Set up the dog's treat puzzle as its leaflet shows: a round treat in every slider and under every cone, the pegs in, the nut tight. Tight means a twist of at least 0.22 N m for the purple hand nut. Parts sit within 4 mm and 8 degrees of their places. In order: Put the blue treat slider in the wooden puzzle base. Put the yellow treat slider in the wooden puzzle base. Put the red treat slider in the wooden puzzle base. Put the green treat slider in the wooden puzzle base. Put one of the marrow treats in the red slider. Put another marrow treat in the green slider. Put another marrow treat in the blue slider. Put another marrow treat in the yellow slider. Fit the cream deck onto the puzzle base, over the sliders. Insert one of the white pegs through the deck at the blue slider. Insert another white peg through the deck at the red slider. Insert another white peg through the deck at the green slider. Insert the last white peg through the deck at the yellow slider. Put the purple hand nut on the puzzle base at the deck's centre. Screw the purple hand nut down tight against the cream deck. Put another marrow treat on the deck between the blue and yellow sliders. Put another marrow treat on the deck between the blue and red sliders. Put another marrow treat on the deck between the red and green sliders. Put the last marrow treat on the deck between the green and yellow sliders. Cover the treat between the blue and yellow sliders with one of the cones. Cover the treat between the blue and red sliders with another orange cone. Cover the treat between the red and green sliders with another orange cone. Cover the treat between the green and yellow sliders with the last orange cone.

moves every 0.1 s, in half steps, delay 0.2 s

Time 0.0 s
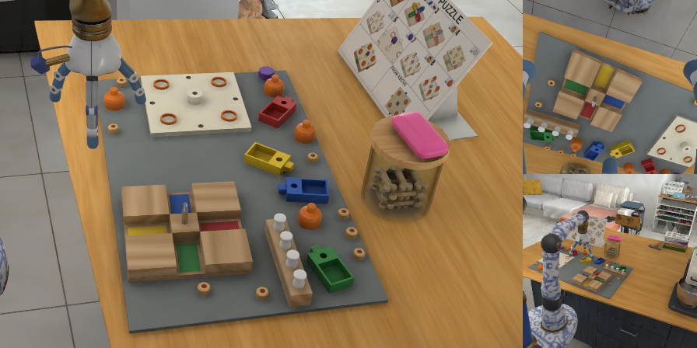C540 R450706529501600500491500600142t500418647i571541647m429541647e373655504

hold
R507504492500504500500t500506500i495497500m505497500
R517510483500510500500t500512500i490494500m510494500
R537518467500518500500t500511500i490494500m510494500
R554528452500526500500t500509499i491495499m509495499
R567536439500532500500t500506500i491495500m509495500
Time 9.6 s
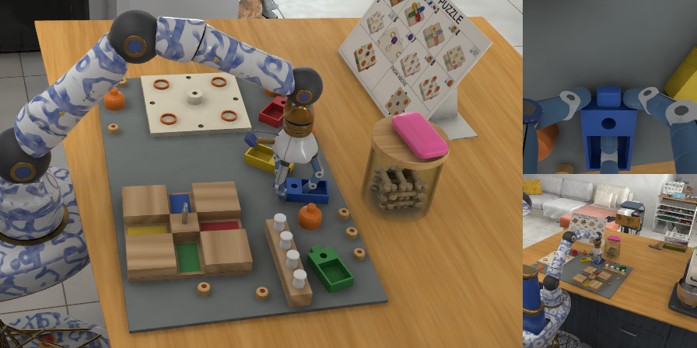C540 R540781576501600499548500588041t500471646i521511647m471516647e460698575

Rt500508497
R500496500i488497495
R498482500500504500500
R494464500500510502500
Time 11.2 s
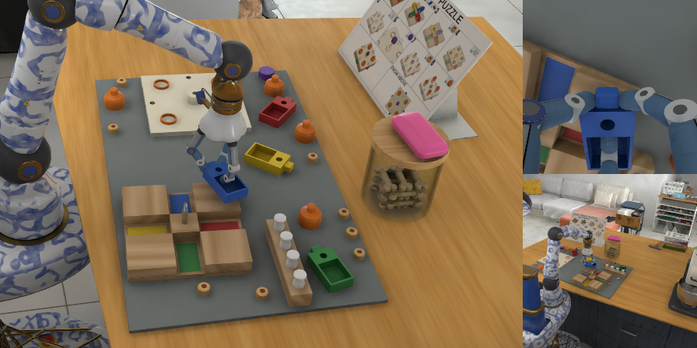C540 R499767569495600497600505499034t500477645i518507645m473515646e425679568

R456518493496524504500
R480518496498514504500
R494512500
hold
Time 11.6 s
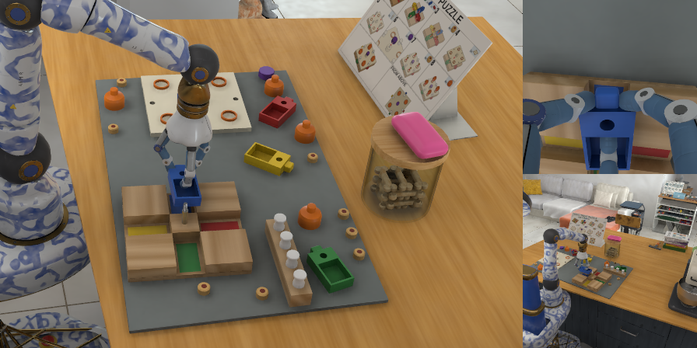C540 R484769567492600496595506470034t500477645i518507645m472514646e414677562

hold
hold
hold
hold
R500502500498500500500
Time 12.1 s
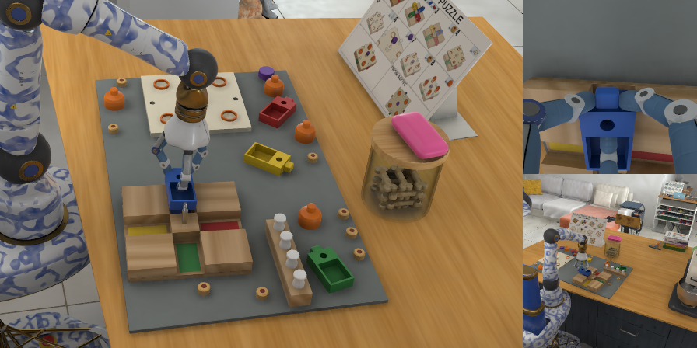C540 R483771567491600496594508468034t500477645i518507645m472514646e414677562

R502506502496502500500
R502510502496502500500i489500496m516493494
R502510502496502500500
R502508500
R502506500
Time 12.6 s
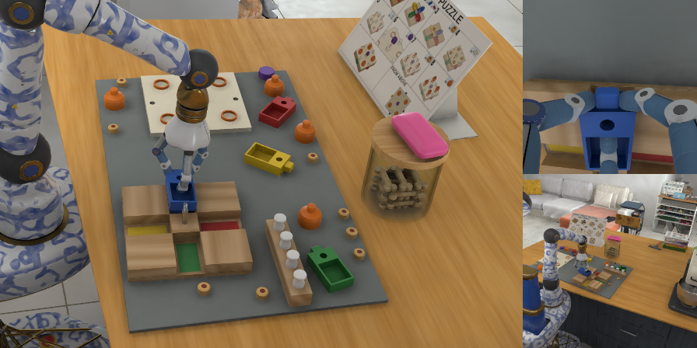C540 R483772567491599495594507467034t500477645i518507645m472515646e415677563

R502506500
R500506500502500494500
R498508500503500490500
R498508500503500490500
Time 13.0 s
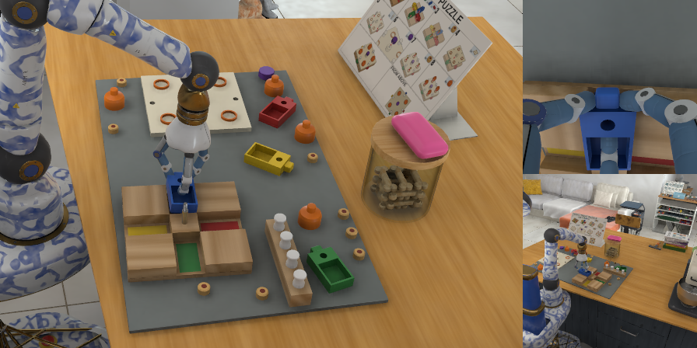C540 R484774567491599494594506466034t500477645i518508645m472515646e416677564

R498510500501500492500
R498510500501500492500
R498510498500500494500
R500510498500500496500
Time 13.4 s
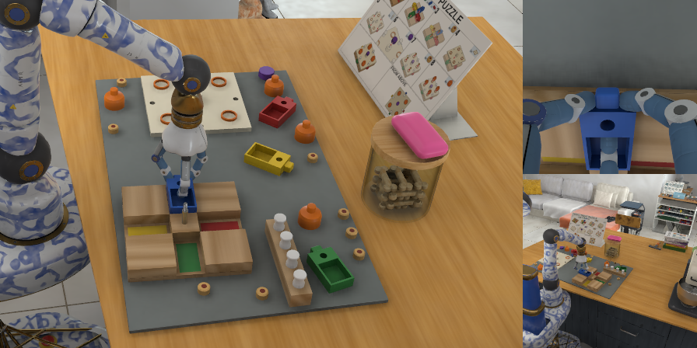C540 R484776567497600495594501466034t500477645i518508645m472515646e413677562

R500510498
R500510498500500498500
R500506498
hold
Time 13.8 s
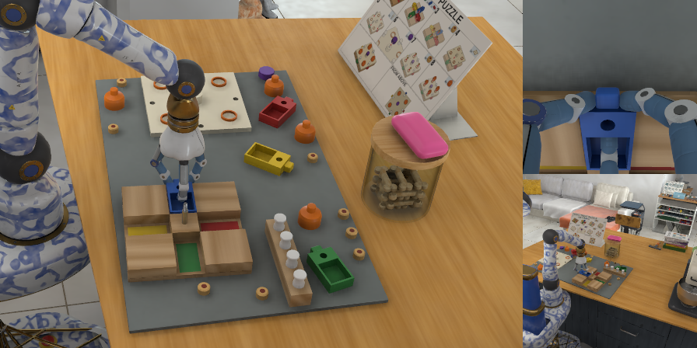C540 R484778567500600495594498466034t500477645i518508645m472515646e412677561

hold
R500502498t500503499i494500498m508496497
Rt500501500i499500500m501500500
Rt500499500i501500500m499500500
Rt500498500i501501500m499501500
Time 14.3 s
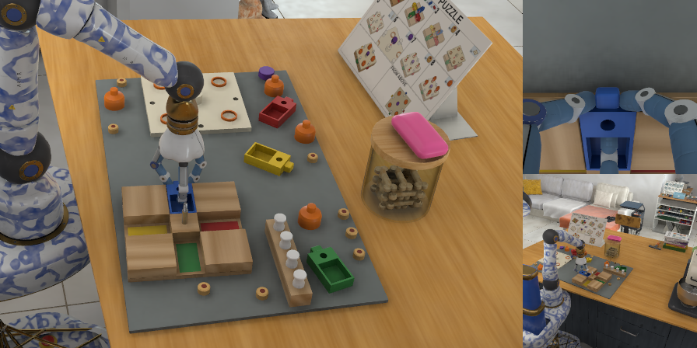C540 R483779567501600495594497466034t500477645i518508645m472515646e412677561

Rt500498500i502502500m498501500
Rt500497500
Rt500489501i513510501m493504500
R500498500t500480501i520515501m489507500
R500482500t500482501m491506500
R504466502500496500500t500491500i509506500m496503500
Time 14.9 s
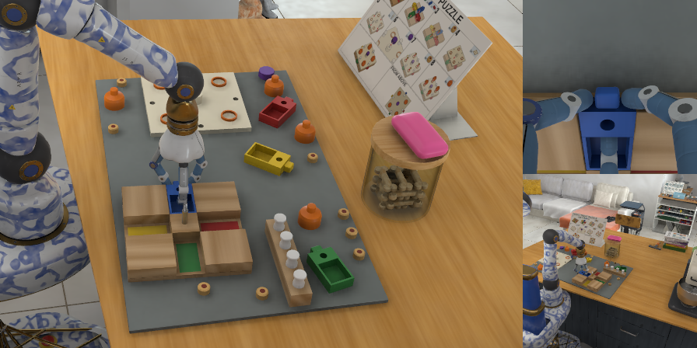C540 R484779567501600495594497466044t500471645i523511645m468517647e412677561

R525460514502476502500t500499500i502502500m500501500
R552464530502452502500m501500500
R567478539502438502500
R567492539502432502500
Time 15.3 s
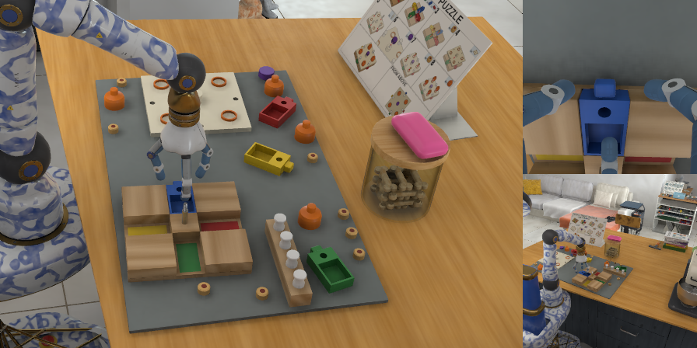C540 R486773568501600496596498473074t500455646i539522646m461522647e412677561

R566500535502430502500
R564500535502430500500
R560500535502430500500
R558500532502428500500
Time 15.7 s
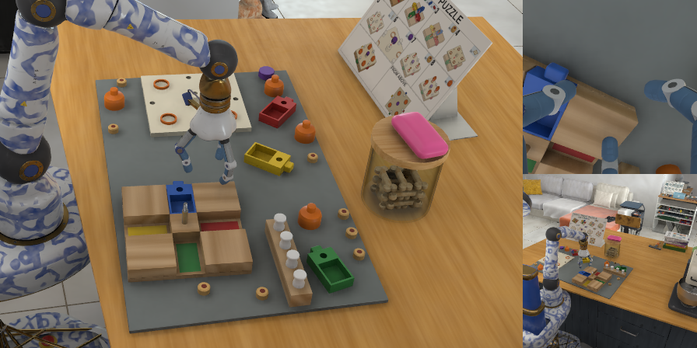C540 R500770576500600497598500522073t500456646i539522646m461522647e424679569

R558500532502428500500
R558500530502430500500e548522526
R560500533502430500500
R562500533502430498500
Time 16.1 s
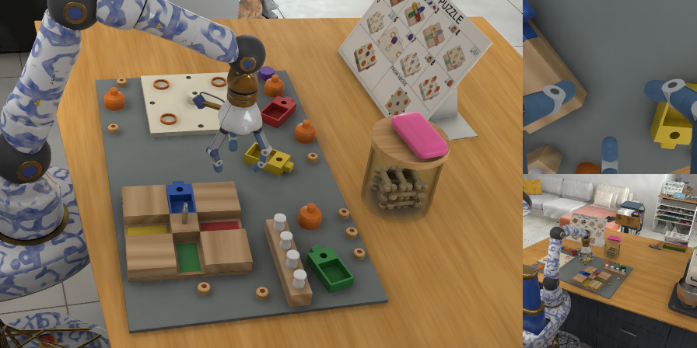C540 R513770583501600498573501568073t500456646i539522646m461522647e435683575

R562500533502432498500
R564502535502436498500
R560508535502446500500
R550516528502456500500
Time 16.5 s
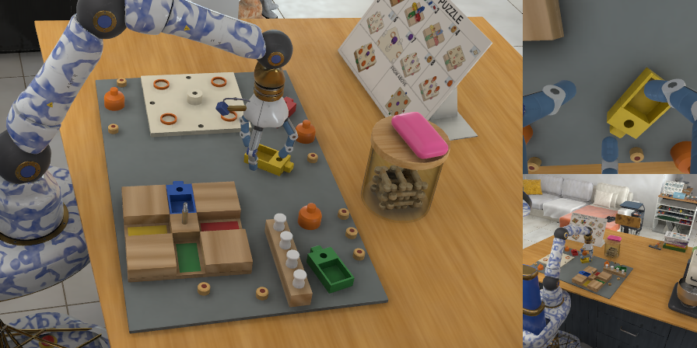C540 R526770590501600499530501596073t500456646i539522646m461522647e447689579

R533522519502470498500
R515520509500482498500
R504512502500492498500
hold
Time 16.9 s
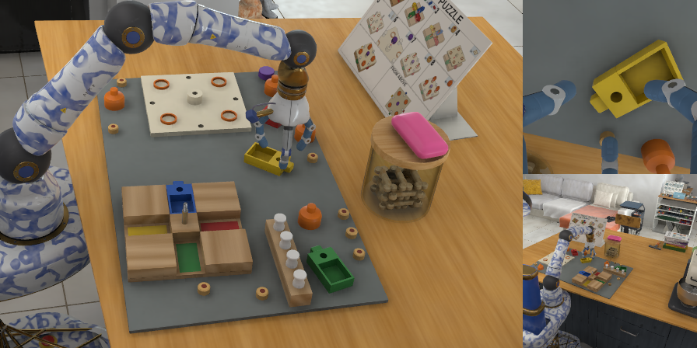C540 R536773596500600500496501600073t500456646i539522646m461522647e457697581

hold
hold
R500508498t500504501i496498501m504498500
R500516498
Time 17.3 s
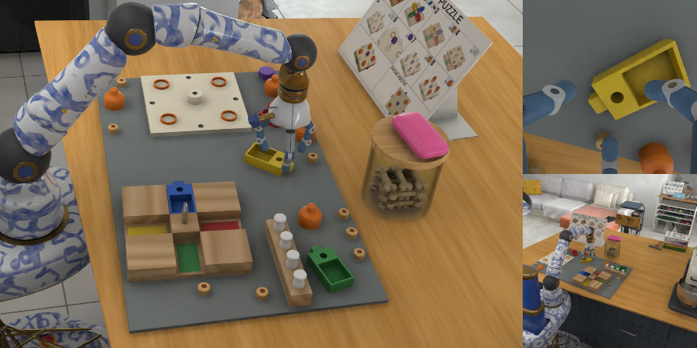C540 R537775596501600500493501600073t500456646i539522646m461522647e458697581

R500524500t500505500i496497500m504497500
R498524500t500505500i496497500m504497500
R498520500500502498500t500505500i495497500m504497500
R500512500t500505500m505498500
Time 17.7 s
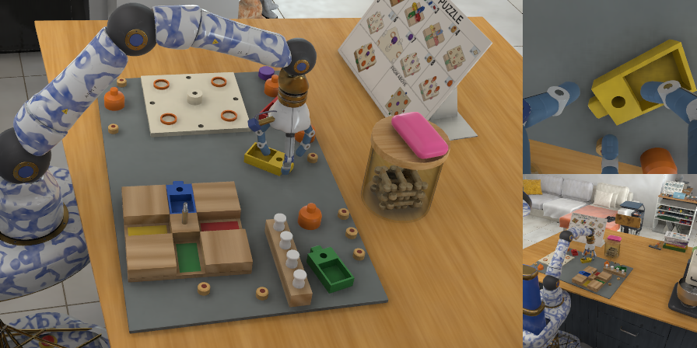C540 R537778596501600500493501600065t500460647i535521647m465521647e458698581

Rt500505500i495498500m505498500
Rt500505500i495497500m505498500
Rt500505500i495497500m504497500
Rt500505500i495497500m504497500
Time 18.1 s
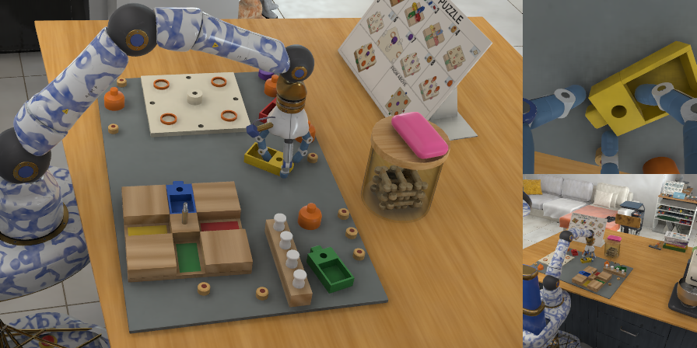C540 R537781596502600500494501600053t500466647i530518647m470518647e459698581

Rt500505500i498499500m504497500
Rt500500499i500500499m505498500
Rt500499500m505498500
Rm505498500
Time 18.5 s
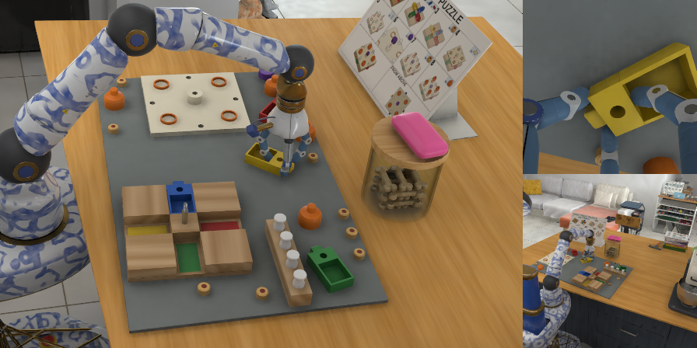C540 R537781596502600500494501600044t500471647i527516647m474514647e459698581

Rm505497500
Rt500502499i498499499m503499498
Rt500507498i492496498m508496497
Rt500511496i487493495m512494494
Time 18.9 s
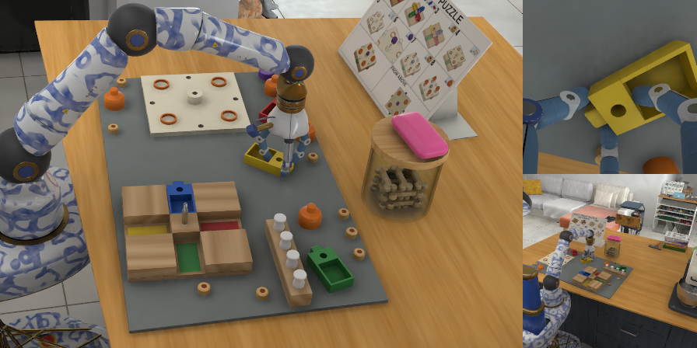C540 R537781596502600500494501600043t500470647i528516647m478512647e459698581

Rt500510497i485492495m514493494
Rt500508497
Rt500507498i484491495
Rm511497496
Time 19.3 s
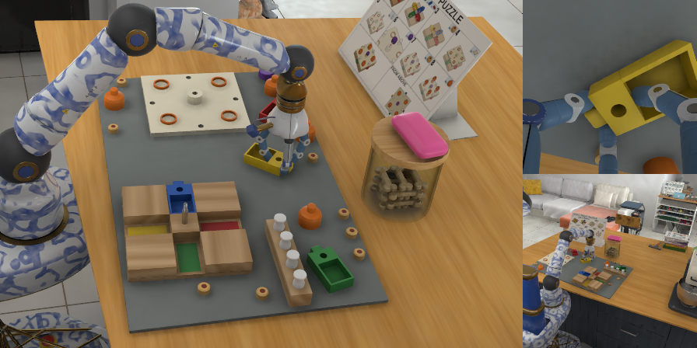C540 R537781596502600500494501600035t500476645i527515646m481508645e459698581

R500496500m511498496
R498482498500504500500t500507497
R496464498500510500500
R487438489498522500500
R475420480498538500500
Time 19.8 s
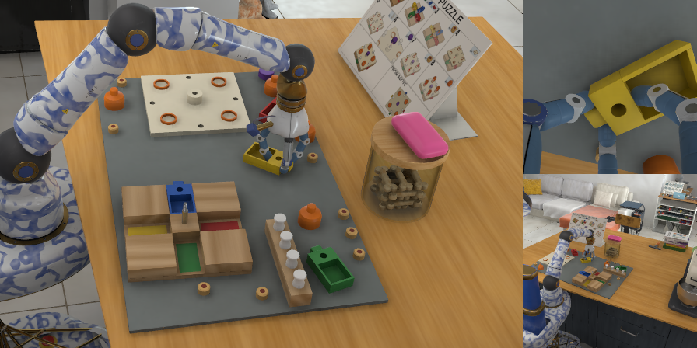C540 R537780596502600500495501600034t500477645i527515647m482507645e458697581

R455418464498552500500
R438432449498560500500
R426450440498566500500m512499496
R422466438498570500500
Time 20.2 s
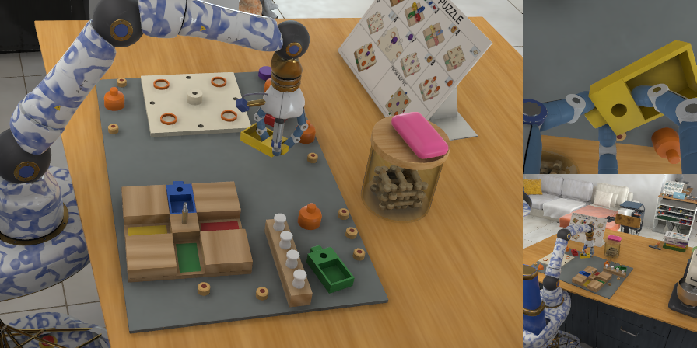C540 R531765592502600498521501598034t500477645i527515647m482508645e450691579

R422480438498572500500
R426490438496570498500
R428496438496570498500
R428498440498570498500
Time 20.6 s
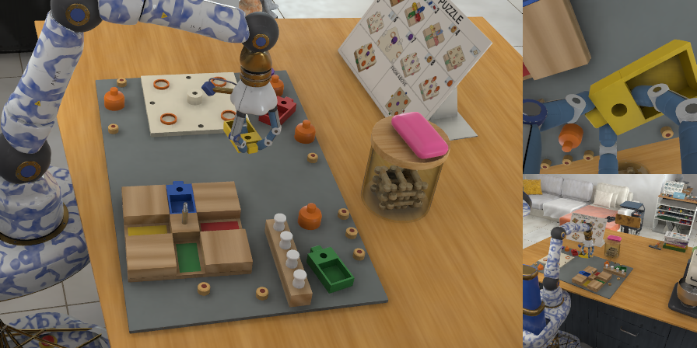C540 R515757579503600497565500576034t500477645i528515647m482508645e434682573

R428498442498572498500
R428500442498572498500
R428500442498570498500
R426500440498570498500
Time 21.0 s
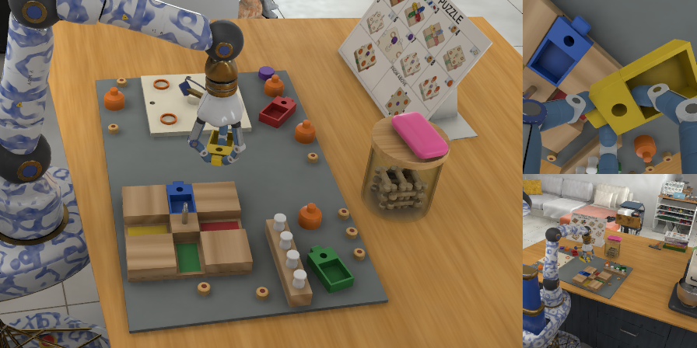C540 R500756566504600494595498533034t500477645i528515647m482508645e418677564

R424500438498570496500t500506498i484491493m512500495
R423500436498570496500
R419500434498568496500e419512464
R417504431498566496500
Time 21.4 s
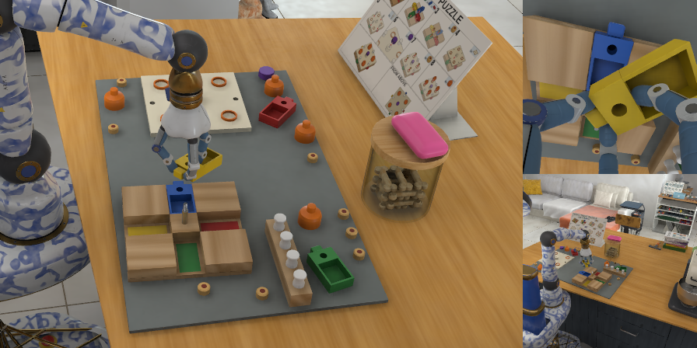C540 R484756554504600493598495481034t500477645i528515647m482508645e402677556

R419518434498560496500
R430536443498550498500
R457550465498534498500
R479558484498522500500
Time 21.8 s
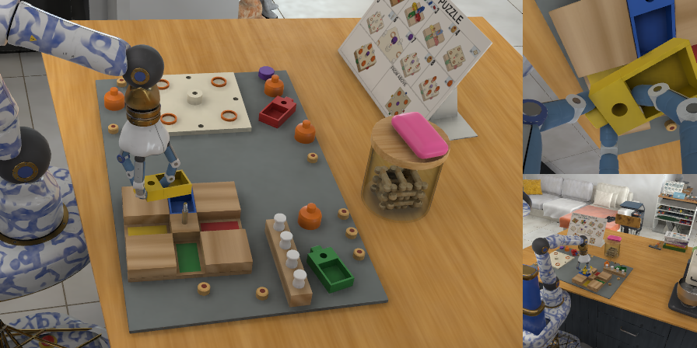C540 R466758539504600491578491438034t500477645i528515647m483509645e384680550

R494546496
R498530498
R500514500
hold
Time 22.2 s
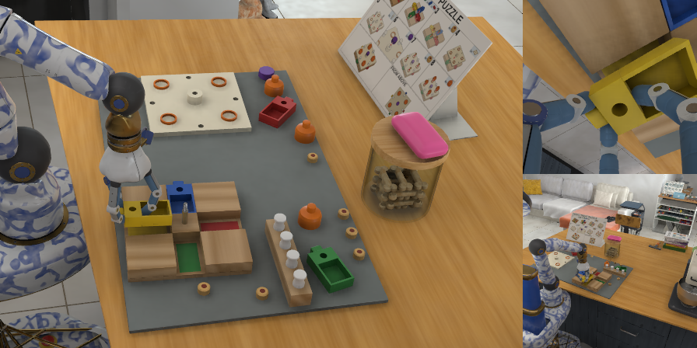C540 R460769535503599490565490425034t500477645i528515647m483509645e382680551

R500500500t500505498i482492493m511500496
hold
R500500500500500498500
R500504500500502494500
